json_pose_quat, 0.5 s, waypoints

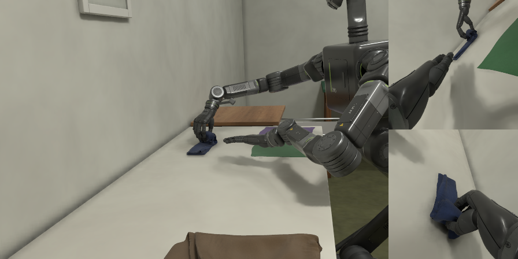R 544 -385 809, 6 6 -100, 66 75 9, 16, tips 15 29 125, 21 61 126, 4 60 125, -13 55 122, -28 56 109. L 420 -65 796, 41 -26 -87, -61 64 -48, 30, tips 55 -104 74, 26 -144 97, 4 -153 102, -18 -145 97, -40 -123 85. Base. Camera 670 1323 1227, -4 -98 -21, -100 6 -7
{"right": {"position": [0.544, -0.385, 0.809], "rotation": [0.019, 0.352, 0.935, 0.041], "gripper": 0.016, "thumb": [0.015, 0.029, 0.125], "index": [0.021, 0.061, 0.126], "middle": [0.004, 0.060, 0.125], "ring": [-0.013, 0.055, 0.122], "little": [-0.028, 0.056, 0.109]}, "left": {"position": [0.420, -0.065, 0.796], "rotation": [0.143, -0.373, 0.893, -0.207], "gripper": 0.030, "thumb": [0.055, -0.104, 0.074], "index": [0.026, -0.144, 0.097], "middle": [0.004, -0.153, 0.102], "ring": [-0.018, -0.145, 0.097], "little": [-0.040, -0.123, 0.085]}, "base": [0.000, 0.000, 0.000]}

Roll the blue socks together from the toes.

{"right": {"position": [0.549, -0.370, 0.824], "rotation": [-0.013, 0.320, 0.946, -0.046], "gripper": 0.001, "thumb": [0.015, 0.033, 0.123], "index": [0.021, 0.059, 0.125], "middle": [0.004, 0.059, 0.124], "ring": [-0.013, 0.054, 0.121]}, "left": {"thumb": [0.055, -0.104, 0.075], "index": [0.026, -0.144, 0.096], "middle": [0.004, -0.154, 0.102], "little": [-0.039, -0.123, 0.085]}}
